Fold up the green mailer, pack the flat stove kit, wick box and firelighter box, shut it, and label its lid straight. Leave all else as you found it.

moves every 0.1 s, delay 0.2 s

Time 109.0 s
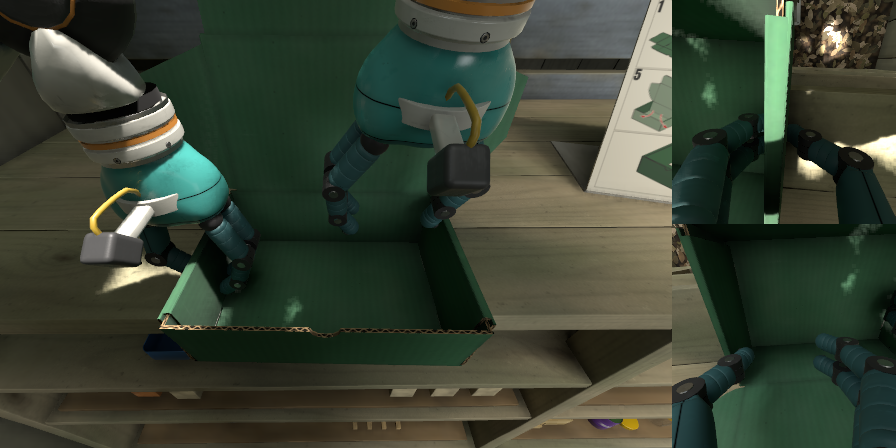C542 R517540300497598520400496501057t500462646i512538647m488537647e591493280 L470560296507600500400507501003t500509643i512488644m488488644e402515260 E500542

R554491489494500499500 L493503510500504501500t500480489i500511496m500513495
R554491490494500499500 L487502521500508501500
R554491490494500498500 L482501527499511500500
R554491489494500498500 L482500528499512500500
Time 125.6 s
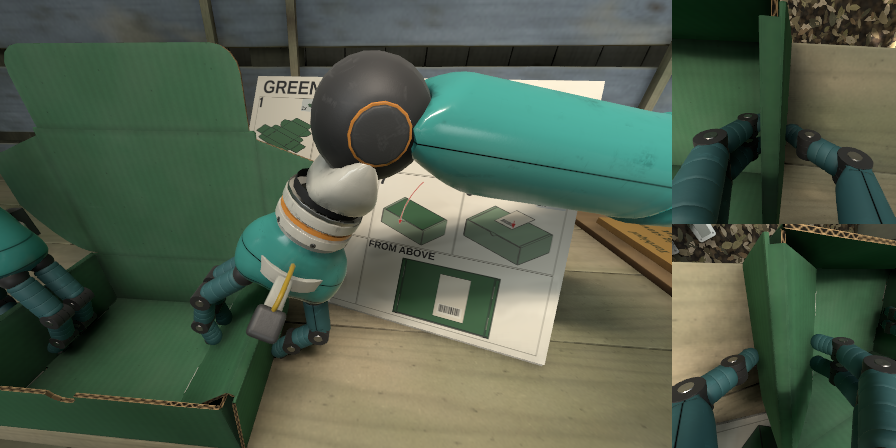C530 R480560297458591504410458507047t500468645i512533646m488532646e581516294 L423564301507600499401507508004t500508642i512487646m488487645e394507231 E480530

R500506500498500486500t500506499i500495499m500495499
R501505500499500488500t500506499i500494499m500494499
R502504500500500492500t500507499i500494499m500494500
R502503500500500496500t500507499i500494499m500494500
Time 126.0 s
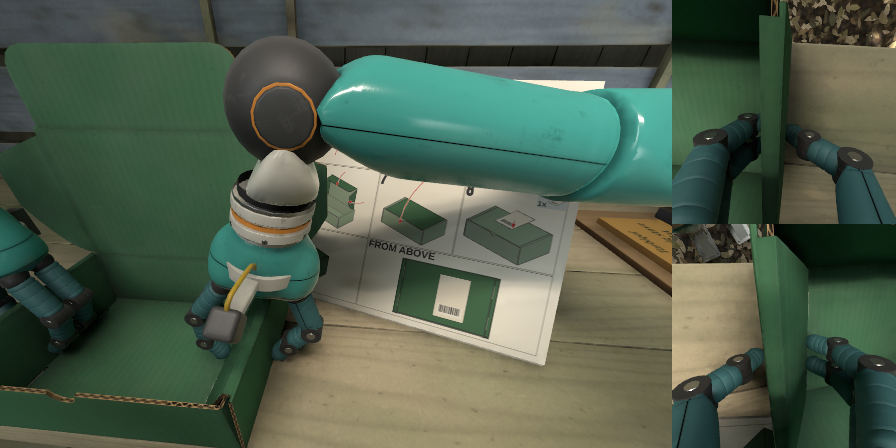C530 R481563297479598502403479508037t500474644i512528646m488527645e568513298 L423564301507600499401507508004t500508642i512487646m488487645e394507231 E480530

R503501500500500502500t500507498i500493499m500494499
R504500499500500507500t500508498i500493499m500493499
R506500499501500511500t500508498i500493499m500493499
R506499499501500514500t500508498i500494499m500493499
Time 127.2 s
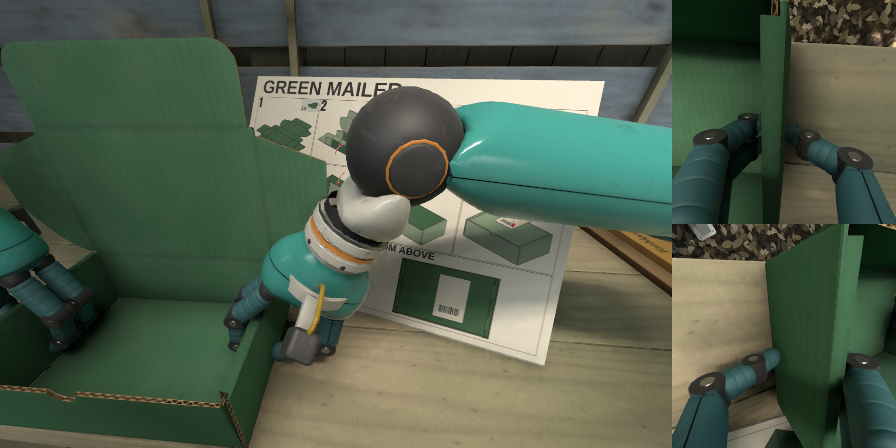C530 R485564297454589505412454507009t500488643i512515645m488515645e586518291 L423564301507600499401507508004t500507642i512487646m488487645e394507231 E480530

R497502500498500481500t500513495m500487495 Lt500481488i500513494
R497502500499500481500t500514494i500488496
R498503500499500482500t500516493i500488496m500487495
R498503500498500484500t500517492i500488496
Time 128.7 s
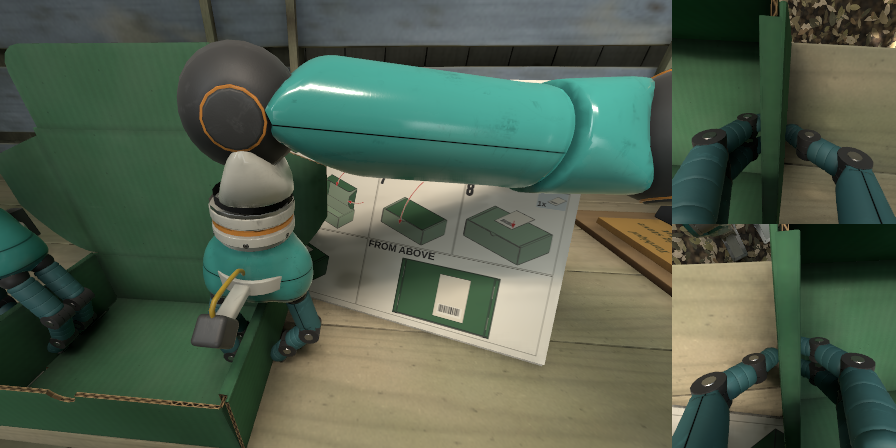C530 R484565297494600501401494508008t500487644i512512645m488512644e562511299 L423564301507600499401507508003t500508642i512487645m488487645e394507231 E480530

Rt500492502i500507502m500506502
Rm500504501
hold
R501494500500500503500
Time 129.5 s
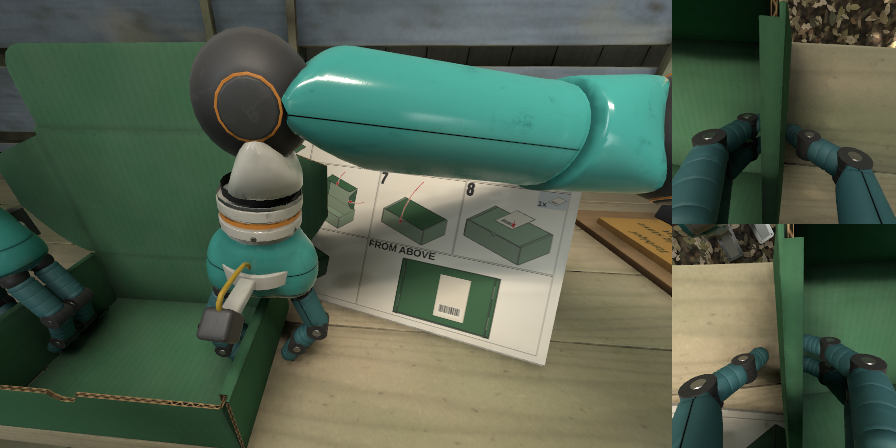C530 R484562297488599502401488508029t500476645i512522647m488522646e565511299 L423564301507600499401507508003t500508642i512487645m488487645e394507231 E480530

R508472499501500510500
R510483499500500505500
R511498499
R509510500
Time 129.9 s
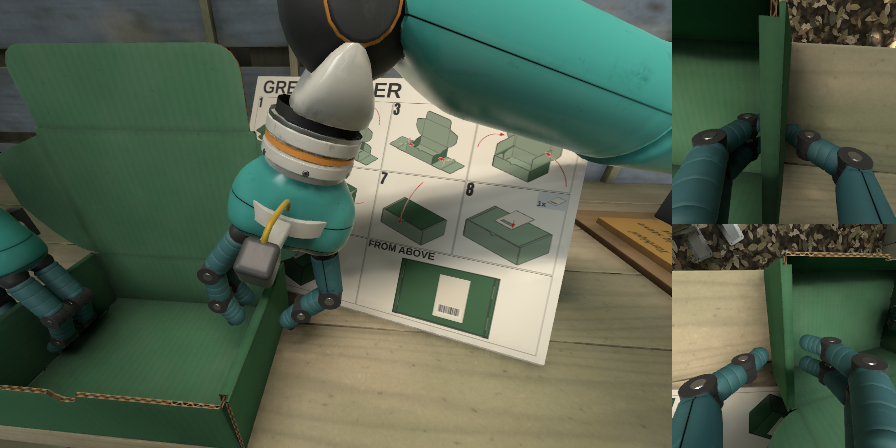C530 R486548297468595504406468507029t500476645i512523647m488522646e577509299 L423564301507600499401507508003t500508642i512487645m488487645e394507231 E480530

R504516500
R501514500m500501501
hold
hold
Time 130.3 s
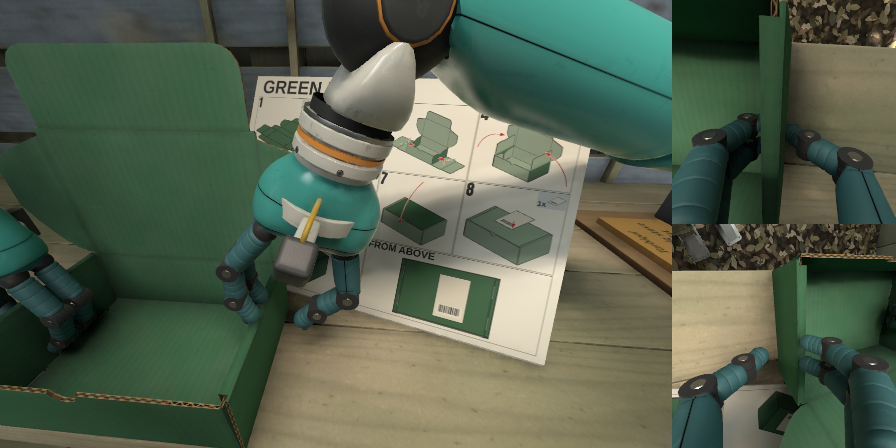C530 R489549297466594504406466507029t500476645i512523646m488522646e582510298 L423564301507600499401507508003t500508642i512487645m488487645e394507231 E480530

R501510500499500498500
hold
Ri500498501m500500502
Ri500498502
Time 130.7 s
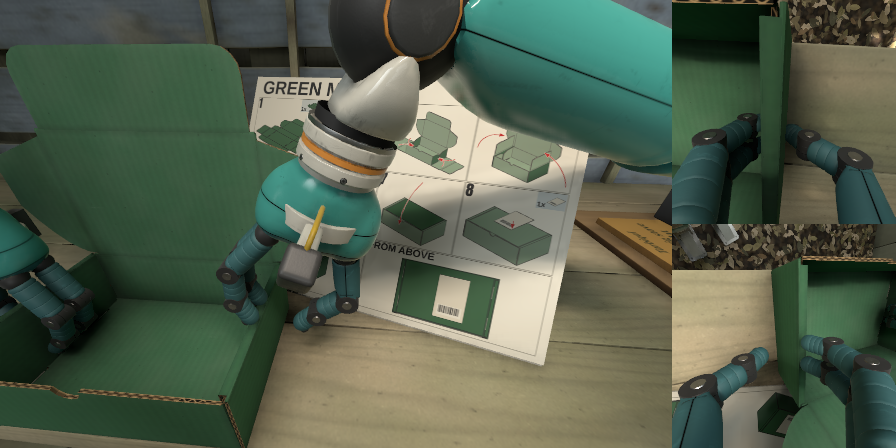C530 R489550297464593504407464507030t500476645i512524646m488523646e583510297 L423565301507600499401507508003t500508642i512487645m488487645e394507231 E480530

Lt500490495i500506498m500507497
Lt500501500i500501500m500501500
Ri500498501m500500502 Lt500501500i500499500m500499500
Lt500502500i500497500m500497500
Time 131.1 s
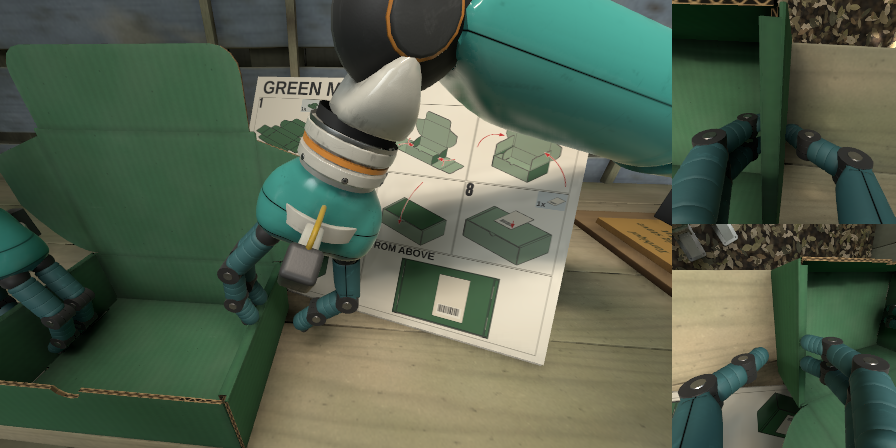C530 R489550297464593504407464507030t500476645i512524647m488523646e583510297 L423565301507600499401507508004t500508642i512487645m488487645e394507231 E480530

R501510500 Lt500502500i500496500m500496500
Ri500497501 Lt500509501i500493501m500493501
Lt500512502i500493501m500493501
Li500495501m500495501
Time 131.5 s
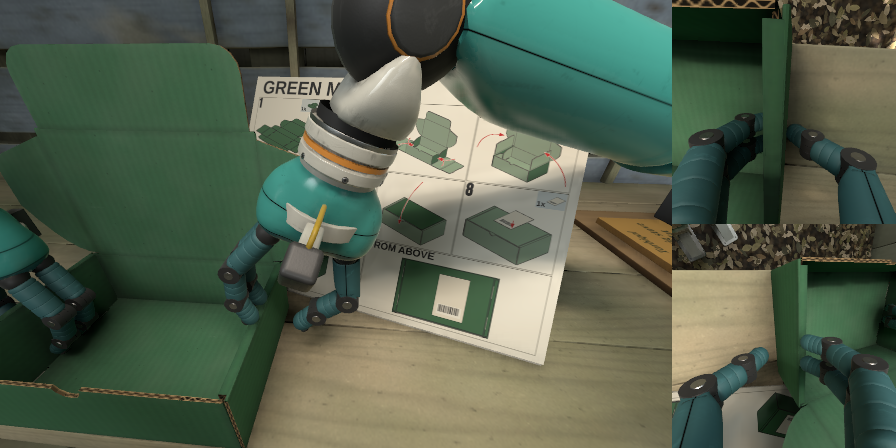C530 R489550297464593504407464507030t500476645i512524647m488523647e583510298 L423565301507600499401507508010t500511643i512484645m488484645e394507231 E480530

hold
hold
Ri500497500 L499494501500500497500t500502501
L499483501499500491500
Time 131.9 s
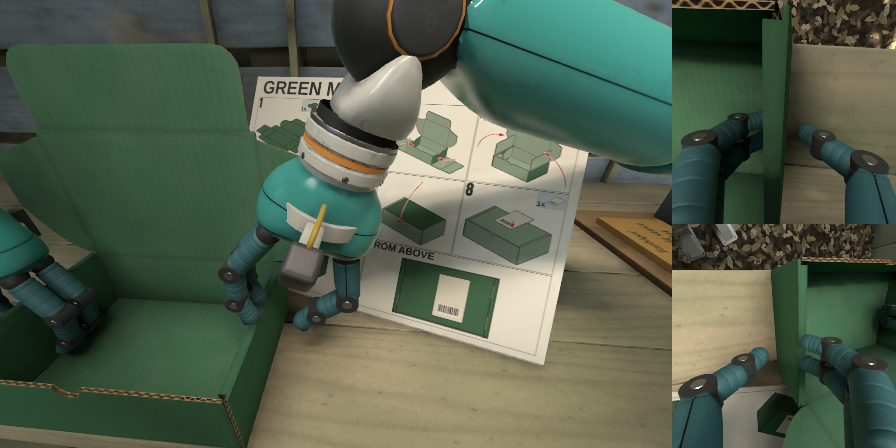C530 R489550297464593504407464507030t500476645i512524647m488523647e583510298 L423564301507600499401507508027t500522645i512478647m488478646e394507231 E480530

L498474501499500486500
L498469501499500484500
L496470500499500485500
L493473501499500490500
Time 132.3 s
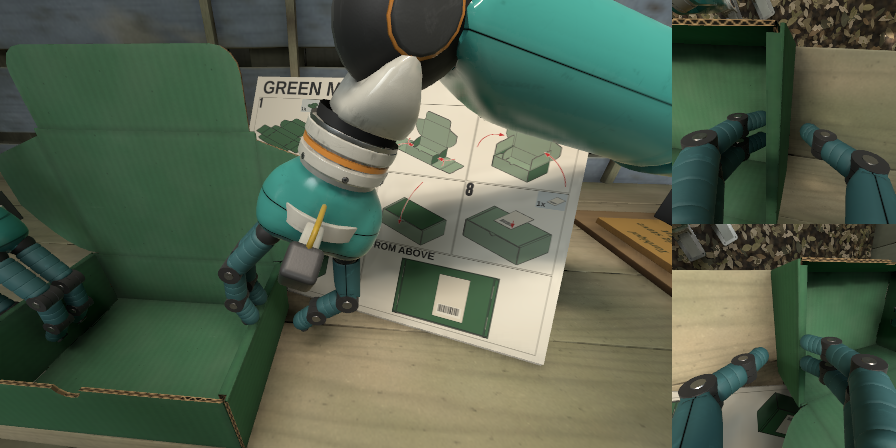C530 R489550297464593504407464507029t500476645i512523647m488523647e583510298 L423558301518598498402518508029t500524646i512478647m488478646e393506230 E480530

L490484502499500495500
Ri500497500 L489498502
L491510501
Rm500500501 L495516501
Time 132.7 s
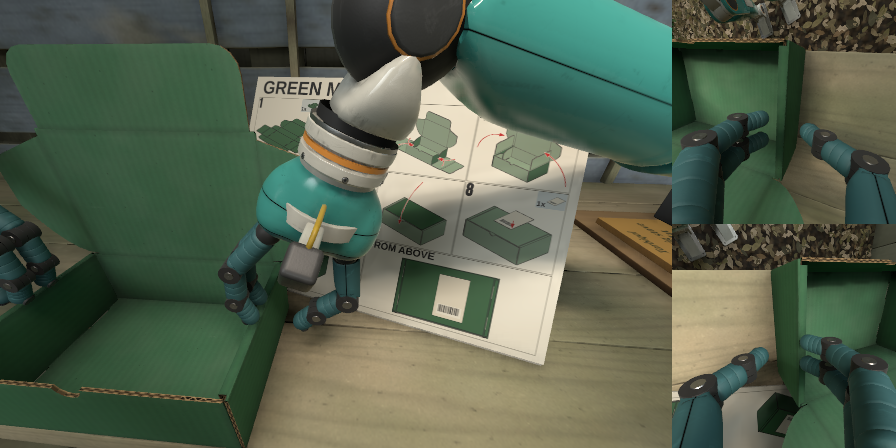C530 R489550297464593504407464507029t500476645i512523647m488523647e583510298 L421547301533594497406533508030t500524646i512478647m488478646e390502230 E480530

L498515501
Ri500496500 L499512500
hold
hold
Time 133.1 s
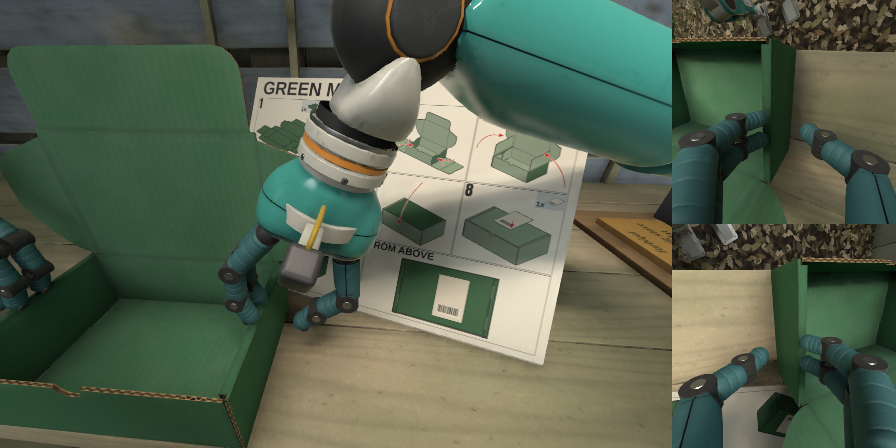C530 R489550297464593504407464507030t500476645i512524647m488523647e583510298 L418550301534594498406534508031t500524646i512476646m488476646e390503230 E480530

Lm500502501
Li500503501
hold
Lm500503501
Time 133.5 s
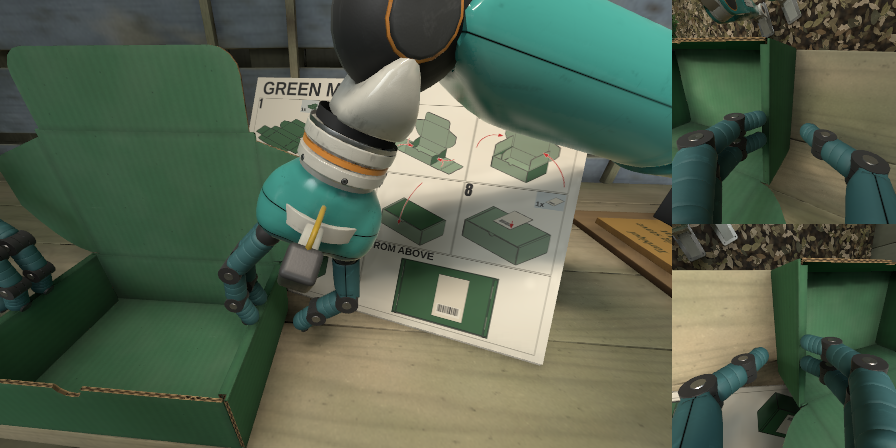C530 R489550297464593504407464507030t500476645i512524647m488523647e583510298 L418550301535594498407535508032t500524646i512475646m488476646e390503230 E480530

Li500504501
R501502500 L499501500
R502487500i500495499 L498485501500500502500m500503501
R507476500500498498500i500495499 L494472502503504503500
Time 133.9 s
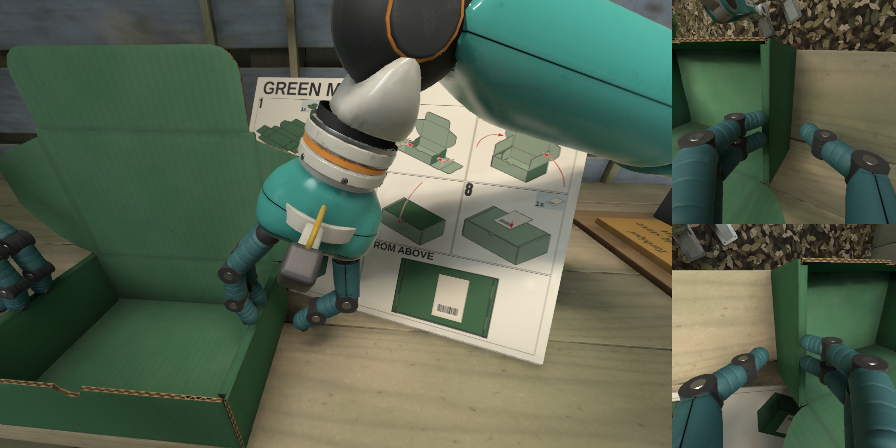C530 R489550297464593504407464507030t500476645i512524647m488523647e583510298 L418550301535594498407535508032t500524646i512476646m488476646e390503230 E480530

R517471501501495500500i500499499m500500499 L487467505507511506500i500501500m500501500
R532479500500492501500i500502500m500500499 L481473506510517508500i500499500m500499500
R545486500500489502500i500503500 L475476508512520509500i500498499m500499499
R551489500500487503500 L473477509513522509500
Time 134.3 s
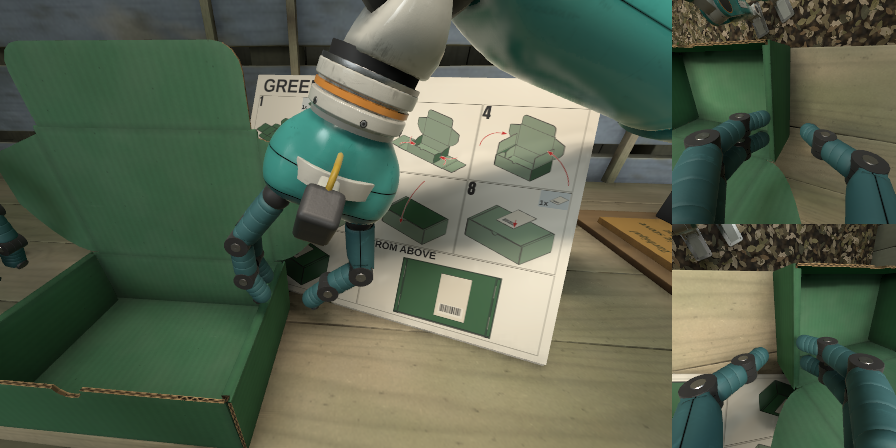C530 R493541297465594503406465504028t500476645i512520646m488523647e585505300 L416540302531595500406530516029t500524646i512479647m488478647e388498230 E480530

R553490500500487503500 L474476510514523509500
R553491500500487503500 L480474512514523510500m500499500
R553490500500487503500 L490471515514523510500
R554491501500488502500 L502469520514523509500
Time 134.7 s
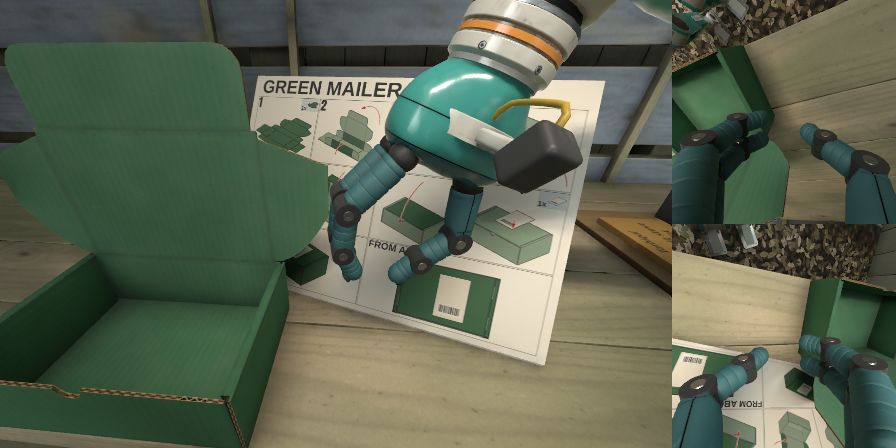C530 R513535297462592497409462487029t500476645i512522646m488523647e609496292 L404530306519598510414512549030t500524646i512477646m488478646e385490228 E480530

R554492503500491501500e543460460 L512467523514522509500
R552494505499495500500 L518466524514521509500
R550495507499500499500 L520467523513520509500
R546497508499503498500 L518472521511518508500
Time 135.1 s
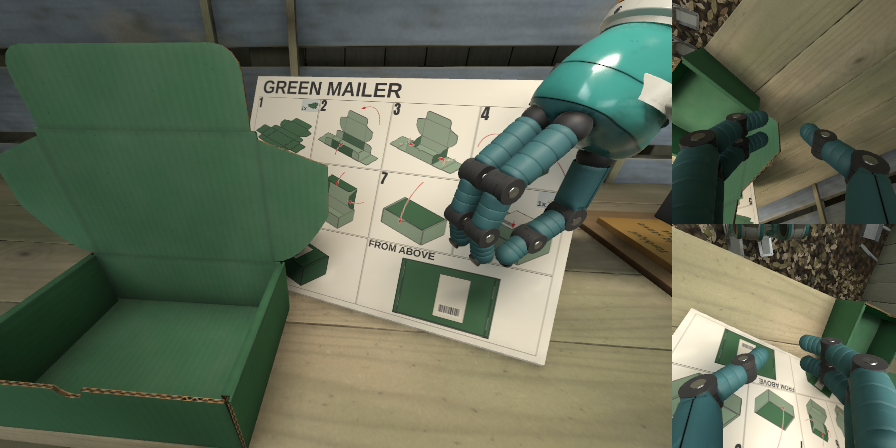C530 R537531297459591491413459472029t500476645i512522646m488523647e630480276 L404516315512596526436488575030t500524646i512477646m488477647e384484231 E480530

R536499507499504497500e503438479 L513480515508513505500
R527500505499504498500 L508487510505509503500
R523500505499504498500 L506490509504507503500
R525500507500505497500 L505490508504506503500
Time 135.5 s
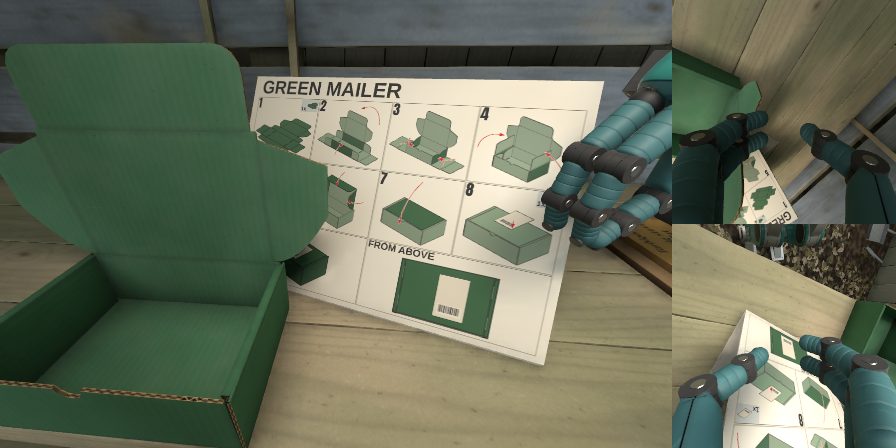C530 R555529300461592491412460475029t500476645i512522646m488523647e637456263 L411503324509592538459468586030t500524646i512477646m488477647e386479236 E480530

R537499509500507496500 L504495505502504501500
R549499511499510495500
R553499512499510495500
R552500513499509495500
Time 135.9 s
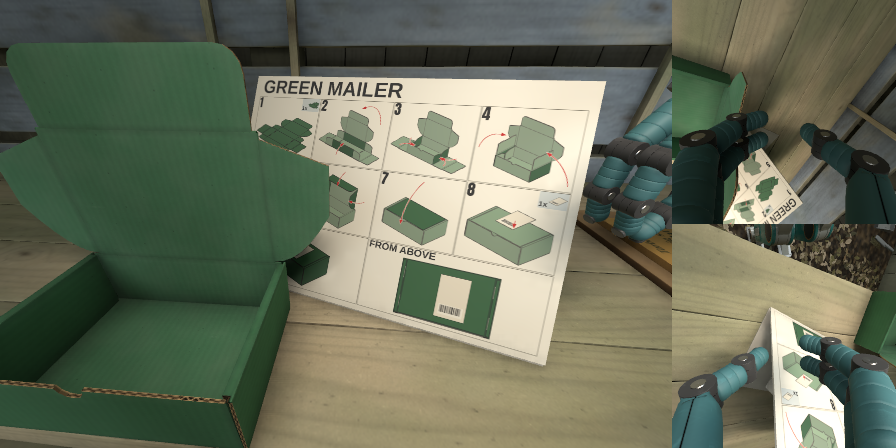C530 R568529303464593493409464482029t500476645i512522646m488523647e628430260 L413499327510590542468463587030t500524646i512477646m488477647e388478238 E480530

R551502516499508494500e498494496 L500501500
R549503519500507494500
R547506523500506493500
R544508526500504492500
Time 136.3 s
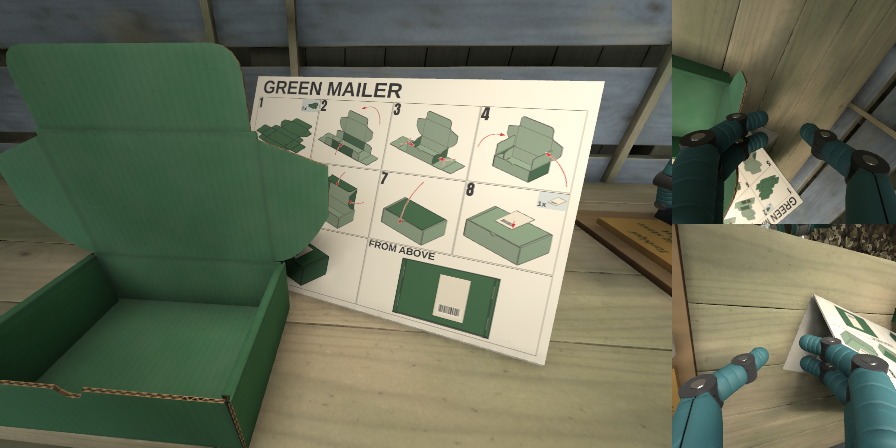C530 R590528309470595497405470495029t500476645i512522646m488523647e626425256 L413499327510590542468463587030t500524646i512477646m488477647e388478238 E480530

R543509528500503491500
R543509529500503491500
R543509529500503491500
R542509529500503491500
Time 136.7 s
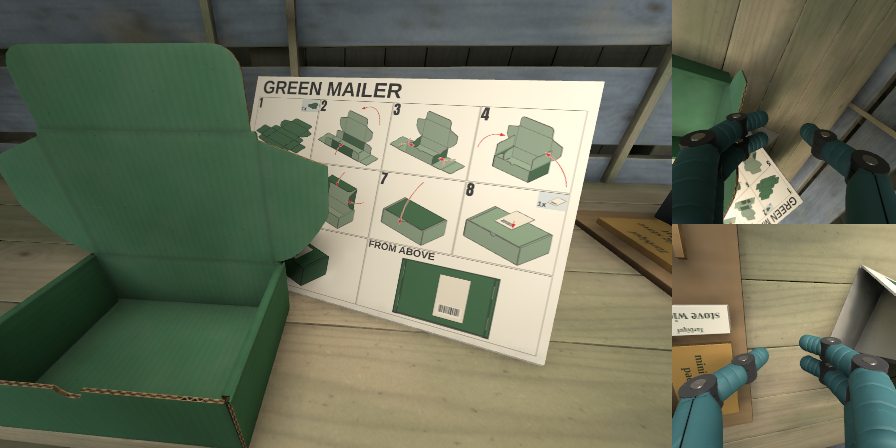C530 R610531320480598499402480502029t500476645i512522646m488523647e630432259 L413499327510590542468463587030t500524646i512477646m488477647e388478238 E480530

R542509529501502491500
R541509529501503492500
R536508525500503493500
R528507520500502494500
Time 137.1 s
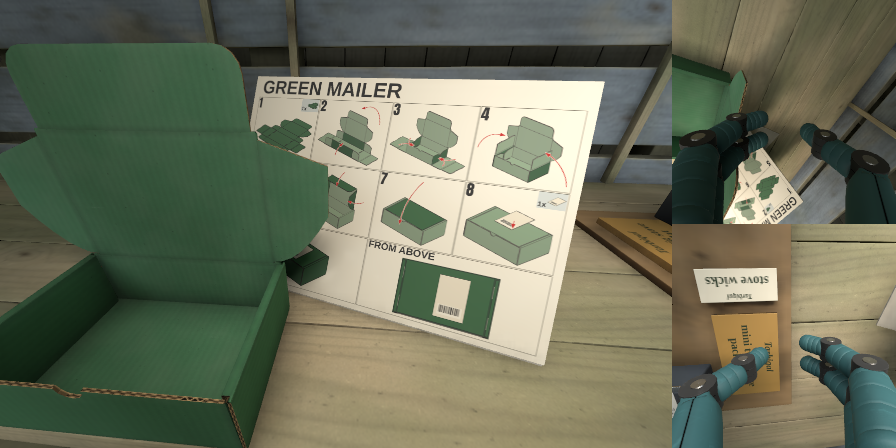C530 R629535332492600499400492506029t500476645i512522646m488523647e636450263 L413499327510590542468463587030t500524646i512477646m488477647e388478238 E480530

R515504512
R505501504501500497500
hold
hold
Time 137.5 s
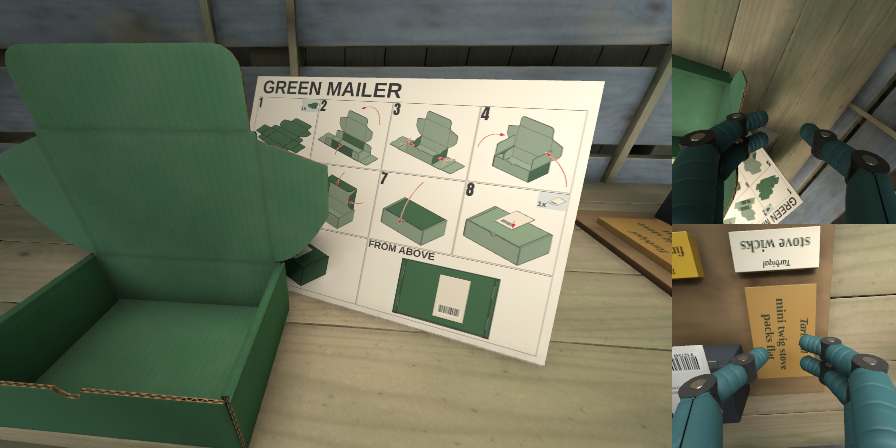C530 R641538340499600499400500509029t500476645i512522646m488523647e636464267 L413499327510590542468463587030t500524646i512477646m488477647e388478238 E480530

Rt500499500i500501501
Rt500487503i500513503m500512503
Rt500459502i500539502m500537502
Rt500438490i500563490m500559492
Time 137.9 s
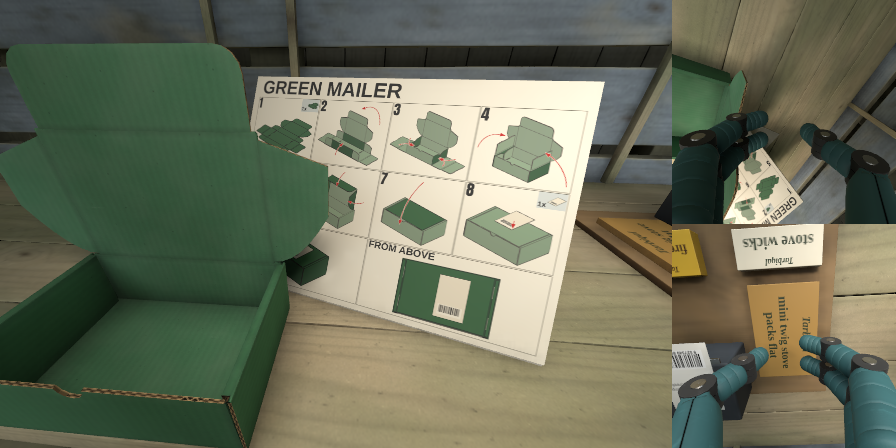C530 R642538340501600500400501509029t500476645i512523646m488523647e636463267 L413499327510590542468463587030t500524646i512477646m488477647e388478238 E480530

Rt500438477i500558484m500561481
Ri500538483m500539483
Rt500481486i500522486m500524485
hold
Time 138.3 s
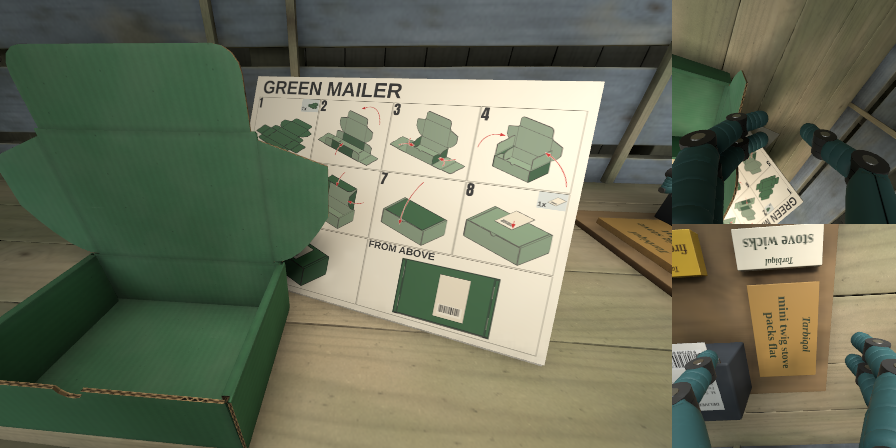C530 R641538340501600500400501509126t500417639i512580642m488578643e636463267 L413499327510590542468463587030t500524646i512477646m488477647e388478238 E480530

Rt500495495
Rt500498497
R500503501t500503503i500495503m500495503
R500516503t500512510i500487508m500487508
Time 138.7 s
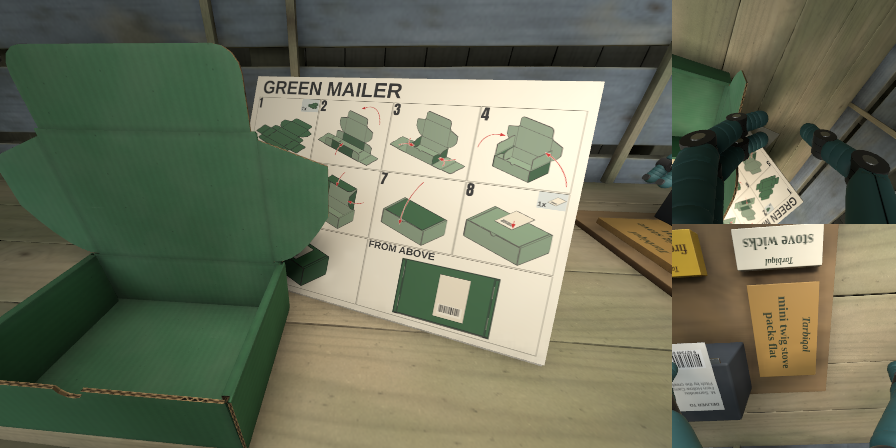C530 R641538340501600500400501509126t500399626i512601629m488599630e636463267 L413499327510590542468463587030t500524646i512477646m488477647e388478238 E480530

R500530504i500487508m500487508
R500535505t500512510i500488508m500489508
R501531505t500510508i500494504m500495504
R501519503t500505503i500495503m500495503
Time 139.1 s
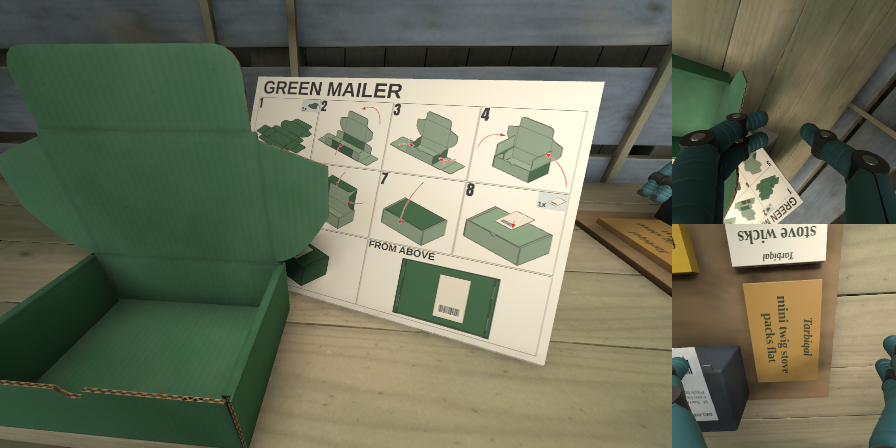C530 R642544341501600499400501509126t500408634i512591636m488589637e636469269 L413499327510590542468463587030t500524646i512477646m488477647e388478238 E480530

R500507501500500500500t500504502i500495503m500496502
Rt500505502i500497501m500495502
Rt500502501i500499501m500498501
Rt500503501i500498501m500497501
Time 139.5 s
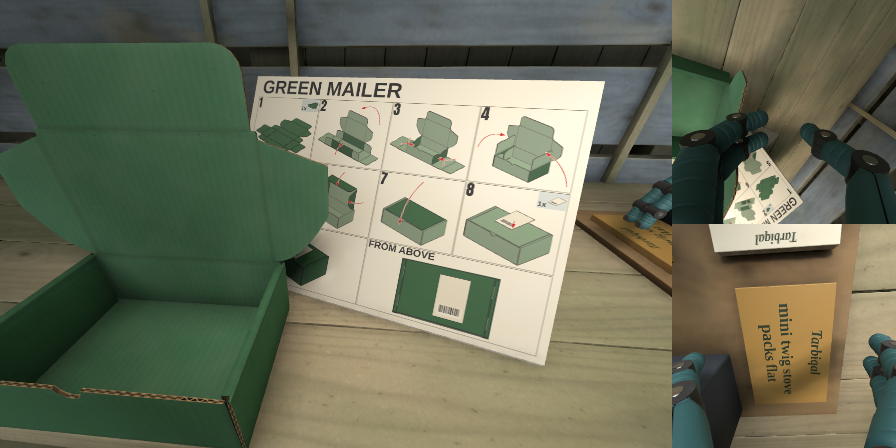C530 R642553342501600500400501509126t500416640i512583641m488583641e635475271 L413499327510590542468463587030t500524646i512477646m488477647e388478238 E480530

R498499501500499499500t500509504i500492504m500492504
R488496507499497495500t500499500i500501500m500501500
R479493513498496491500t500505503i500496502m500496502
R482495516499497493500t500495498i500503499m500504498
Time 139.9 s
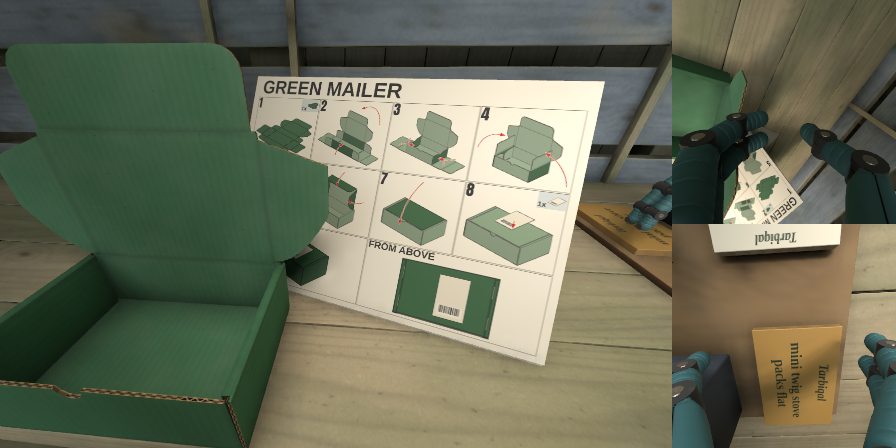C530 R641553342502600499400502509126t500422643i512580643m488578643e635475271 L413499327510590542468463587030t500524646i512477646m488477647e388478238 E480530

R493499516500499499500t500496498
R507504517501502505500
R516506519502504509500
R512505512501504507500m500501500
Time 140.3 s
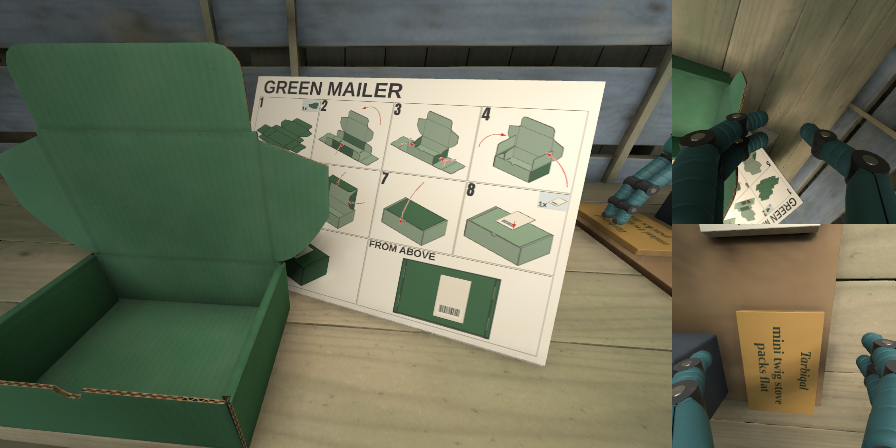C530 R636551348509600498401510504126t500420643i512580643m488579643e631478276 L413499327510590542468463587030t500524646i512477646m488477647e388478238 E480530

R504502504
hold
hold
R500512500t500504503i500496503m500496503
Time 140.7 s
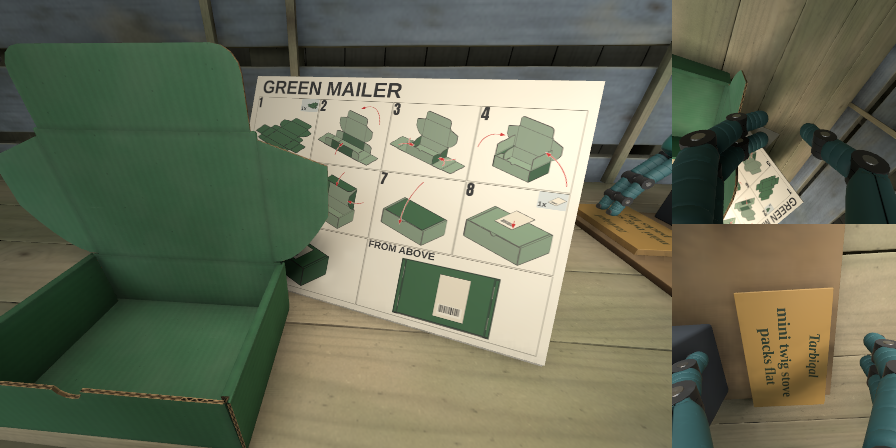C530 R639553353500600499400500509126t500419642i512581643m488581642e626482281 L413499327510590542468463587030t500524646i512477646m488477647e388478238 E480530

R499524500t500512504i500488504m500488504
R498528500t500512503i500487503m500487503
R499523500i500489502m500489502
R500513500t500502500i500488500m500488500
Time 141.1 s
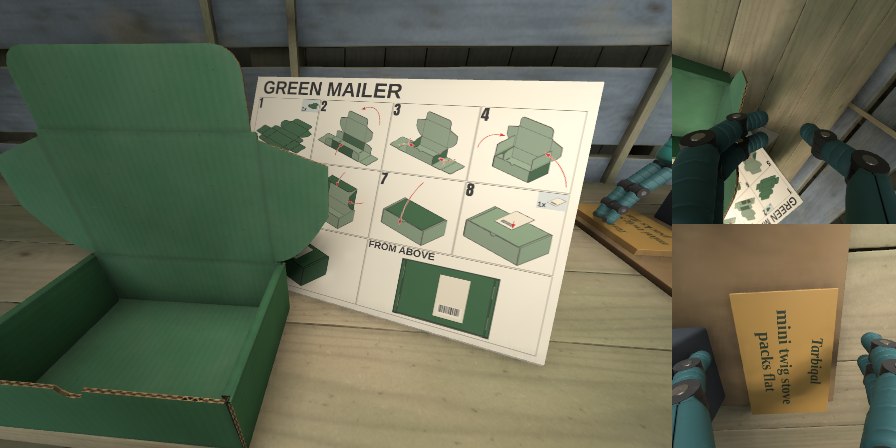C530 R639558353501600499400501509126t500423644i512577645m488577645e625485282 L413499327510590542468463587030t500524646i512477646m488477647e388478238 E480530

R500505500i500488500m500488500
Rt500505500i500495500m500490500
Rt500511500i500501500m500501500
Rt500512501
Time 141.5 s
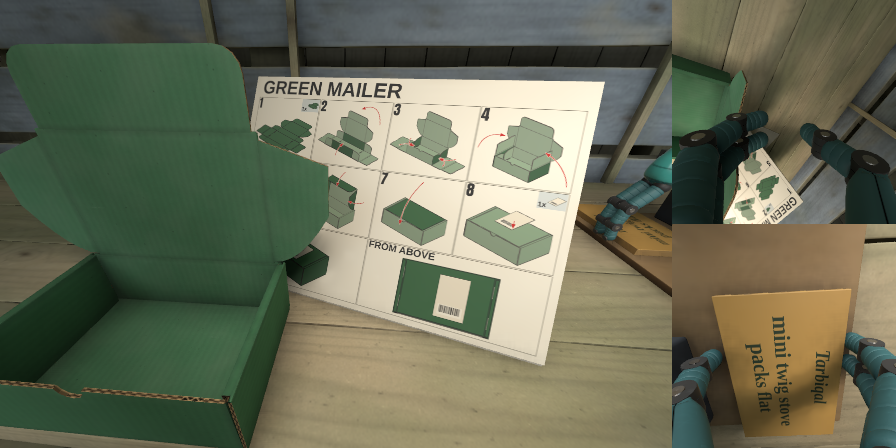C530 R639564353501600499400501509115t500430645i512562646m488562646e623488283 L413499327510590542468463587030t500524646i512477646m488477647e388478238 E480530

Rt500508502i500494501m500493501
Rt500513503i500484502m500483502
Rt500524503i500475502m500475502
Rt500528503i500474502m500473502
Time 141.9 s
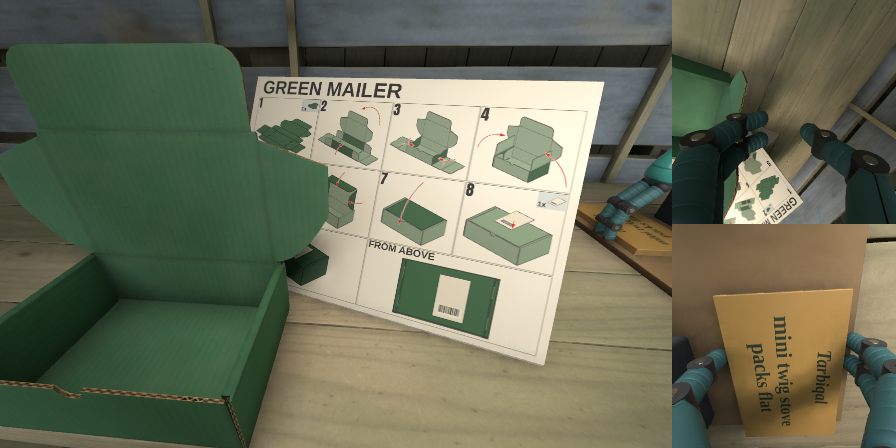C530 R639564353501600499400501509110t500436645i512564646m488564646e623488283 L413499327510590542468463587030t500524646i512477646m488477647e388478238 E480530

Rt500528501i500474501m500473501
R503502498i500474501
R503502491
R502502483
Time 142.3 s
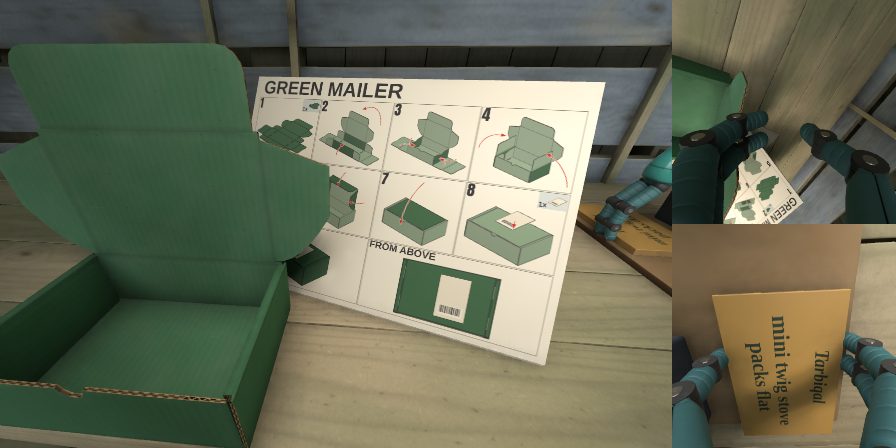C530 R638563354501600499400502509105t500439647i512561647m488561646e623488283 L413499327510590542468463587030t500524646i512477646m488477647e388478238 E480530

R502501476
R502501476
R502501484
hold
